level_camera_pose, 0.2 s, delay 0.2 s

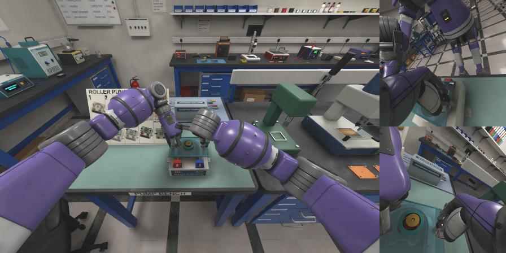R 67 420 364, -1 100 0, 39 0 92, 19, tips 16 29 124, 25 61 125, 6 65 125, -10 43 56. L -77 419 362, 0 100 0, -64 0 77, 18, tips 17 -28 124, 24 -62 125, 5 -61 124, -10 -43 55. Base. Head 0 41. Camera 545, 0 66 75, 100 0 0
R517605341499600500539500592019t500500500i500500500m500500500r500500500 L481605340500600500436500577018t500500500i500500500m500500500r500500500 B500500500 E500500

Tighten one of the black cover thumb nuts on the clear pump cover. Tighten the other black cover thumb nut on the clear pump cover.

R517605341500600499539501592032t499494500i499510500m500506500r500499504 L481605340500600500436500577031t498506499i500492500m501491500r500501504
